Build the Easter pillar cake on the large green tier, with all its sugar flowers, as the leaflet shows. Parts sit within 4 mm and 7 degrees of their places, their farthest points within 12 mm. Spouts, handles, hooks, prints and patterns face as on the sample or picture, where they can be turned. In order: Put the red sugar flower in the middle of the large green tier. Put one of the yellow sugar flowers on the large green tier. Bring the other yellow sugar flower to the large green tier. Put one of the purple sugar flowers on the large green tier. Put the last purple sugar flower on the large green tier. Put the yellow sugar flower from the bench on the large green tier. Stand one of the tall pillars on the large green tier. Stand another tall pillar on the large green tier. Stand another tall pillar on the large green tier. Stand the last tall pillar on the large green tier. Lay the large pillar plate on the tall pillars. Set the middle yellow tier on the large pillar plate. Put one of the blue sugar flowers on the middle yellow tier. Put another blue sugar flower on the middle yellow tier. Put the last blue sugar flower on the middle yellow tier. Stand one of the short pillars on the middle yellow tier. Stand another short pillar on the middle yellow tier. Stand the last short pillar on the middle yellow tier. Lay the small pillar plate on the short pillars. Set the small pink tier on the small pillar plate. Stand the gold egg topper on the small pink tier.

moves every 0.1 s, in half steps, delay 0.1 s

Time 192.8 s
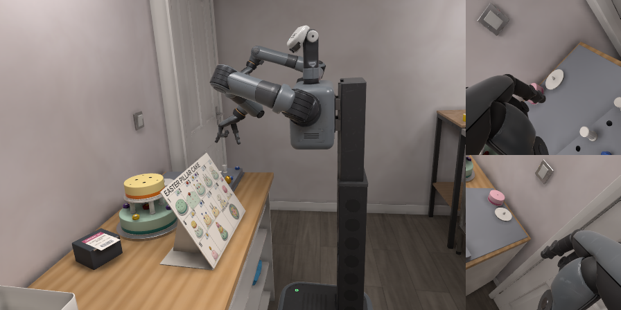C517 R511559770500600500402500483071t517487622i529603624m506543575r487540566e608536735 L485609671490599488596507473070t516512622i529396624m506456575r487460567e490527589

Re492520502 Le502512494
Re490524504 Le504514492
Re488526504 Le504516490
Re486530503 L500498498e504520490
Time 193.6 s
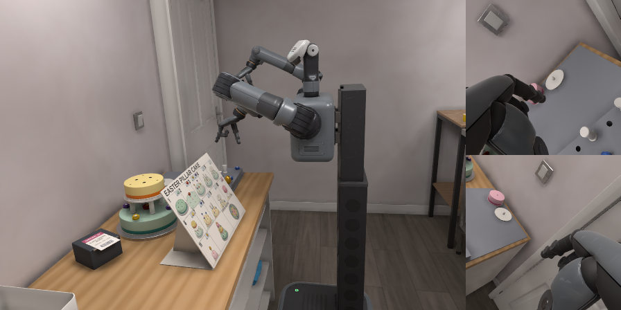C517 R511559770500600500402500482071t517487622i529604624m506543575r487540566e604547736 L485608671490599488596507473070t516512622i529396624m506456575r487460567e491534586

Re480530503 Le506524492
Re482528503 L500500500e506522492
Re484524501 Le504520494
Re486520501 Le504518494
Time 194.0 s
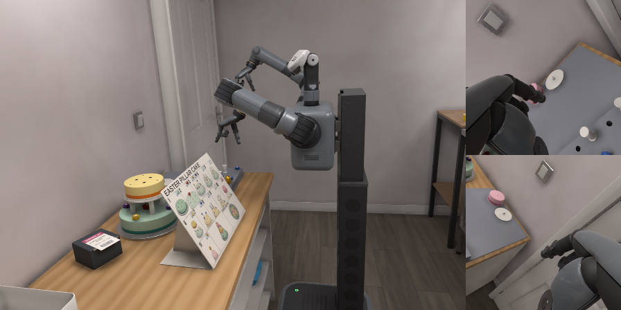C517 R511559770500600499402500482071t517487622i529604624m506543575r487540566e600554737 L485608671489599488596507473070t516512622i529396624m506456575r487460567e493540584

R500500500e488516502 Le504516496
Re490512500 Le502512496
L500502500
hold
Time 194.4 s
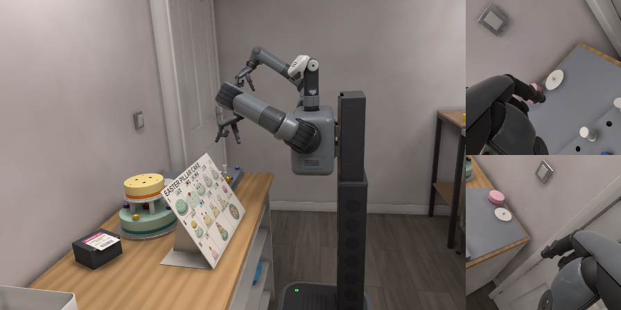C517 R511559770500600499402500482071t517487622i529604624m506543575r487540566e598558737 L485608671489599488596507473070t516512622i529396624m506456575r487460567e494543583

hold
hold
L500514498498506500500t501498501i500503501
L500532498496516502500t500493502i499508501
L502552498492526506500t500489502i499512501
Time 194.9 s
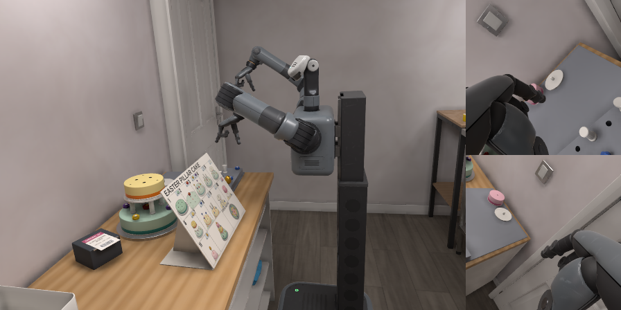C517 R511559770500600500402500482071t517487622i529604624m506543575r487540566e597558737 L485610671489599488596507472069t517512622i529396624m506456575r487460567e493544583

L502566496490534508500t500490501i499511500
L502570496488538507500t500488500
L502564498488538507500t500491500i499505499e492520498
L502550498492530506500t500490500i499509500e496514500
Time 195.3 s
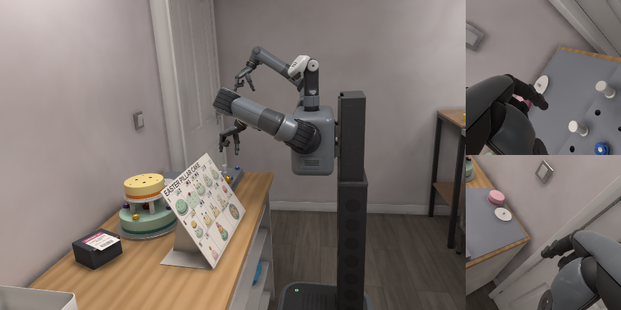C517 R511559770500600500402500482071t517487622i529604624m506543575r487540566e597558737 L485623671481597484586508449050t517500624i527410626m506456575r487460567e490549582

L502538498496520504500t500489500i499510500
L502534498t500490500i499510500
L502534498500502500500t500491500i499510500
L500522500t500492500i500506500
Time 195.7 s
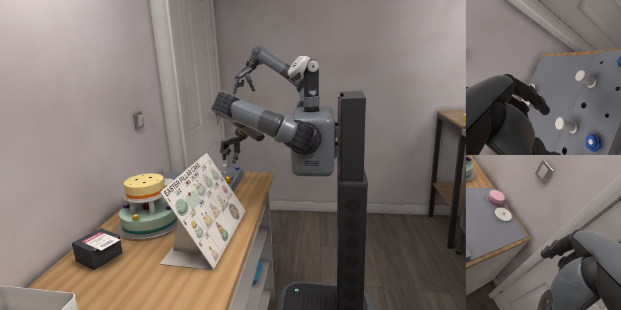C517 R511559770500600500402500482071t517487622i529604624m506543575r487540566e597558737 L485632670475595483576508436032t517487624i527420625m506456575r487460567e489552582

Lt500503499i500503499
L500500500t500498499i499507498m500500499r500500499
Lt500499500i500501500m500499500r500500501
Lt500498500i500501500r500501500
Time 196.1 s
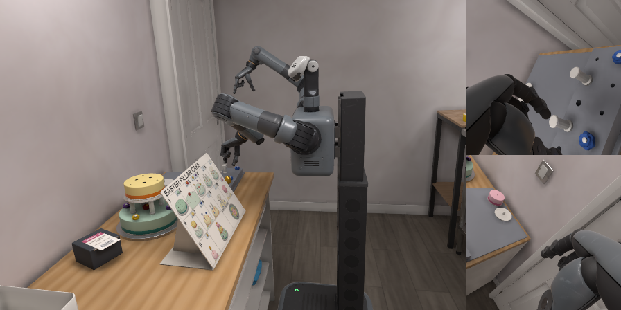C517 R511559770500600500402500482071t517487622i529604624m506543575r487540566e597558737 L485635670475595483576508436025t517484623i526428625m506456575r487460567e489554583

Lt500499500i500498501m500500501r500500501
Lt500498500i500502500
Lt500493499i499506499m500501498r500499498
Lt500498500i500499500m500500499r500500499
hold
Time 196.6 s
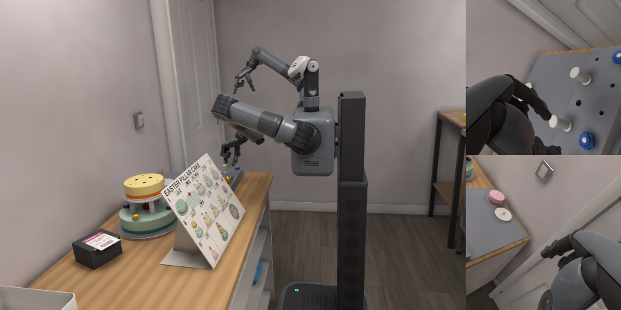C517 R511559770500600500402500482071t517487622i529604624m506543575r487540566e597558737 L485635670475595483576508436020t517480623i526431625m506456575r487460567e489554583

Lm500500501r500500501
hold
hold
hold
L502520500
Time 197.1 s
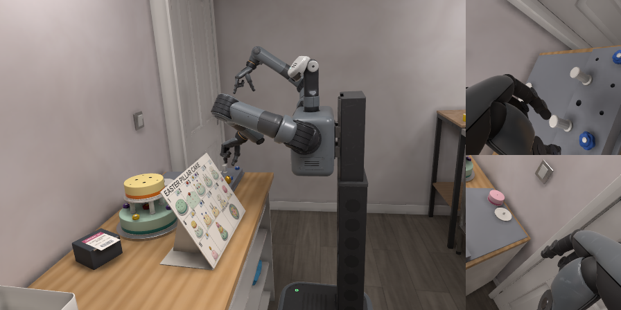C517 R511559770500600500402500482071t517487622i529604624m506543575r487540566e597558737 L485635670475595483576508436020t517479623i526428625m506456575r487459567e489554583

L502542500
L502558500e495526520
L500562500
L500560500
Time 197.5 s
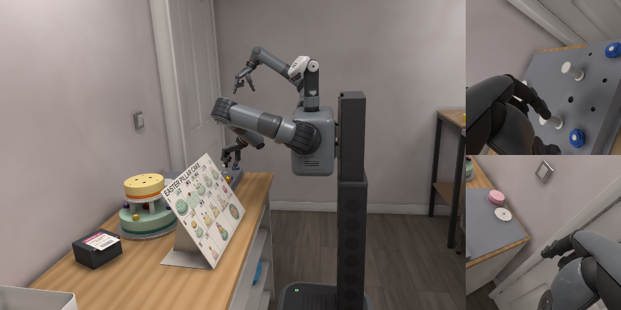C517 R511559770500600500402500482071t517487622i529604624m506543575r487540566e597558737 L485643670476595483576508436021t517479623i526428625m506456575r487459567e488558586

L500554500t500497500i500503500
L502540500t500491500i499508500
L500524500t500488500i499512500
L500512498t500497500i500505500
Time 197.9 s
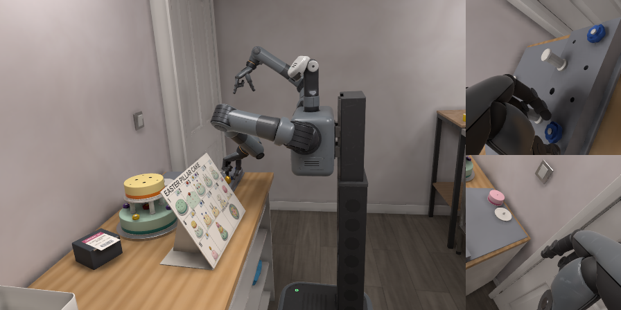C517 R511559770500600500402500482071t517487622i529604624m506543575r487540566e597558737 L485654671475595483576508436016t517477623i526431625m506456575r487459567e487565589

L500504498t501495499i500505498m500500499r500500499
Lt502490497i499510496m500500497r500500497
Lt503486496i499515495
Lm500500497r500500497
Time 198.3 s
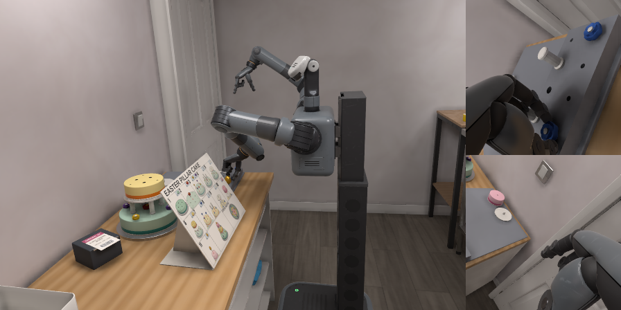C517 R512559770500600500402500482071t517487622i529604624m506543575r487540566e597558737 L486655671475595483576508436009t516472623i525435625m506456574r487459566e486566589

Lt503485496m500500497r500500497
L498500500m500500497r500500497
L498484500m500500497r500500497e504484498
L498462498i499514495m500500497r500500497
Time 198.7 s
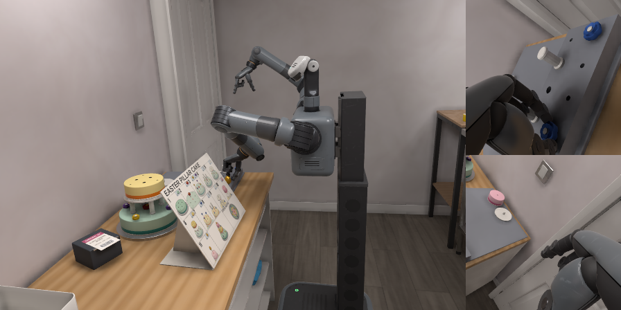C517 R512559770500600500402500482071t517487622i529604624m506543575r487540566e597558737 L486655671476595483576508436008t516471623i525436625m506456570r487459562e486566589

L498438494t503491498i499510497m500500497
L491424486t503495499i500506498m500500497r500499497
L473418465m500500497e504446440
L456418442t502494499m500499498
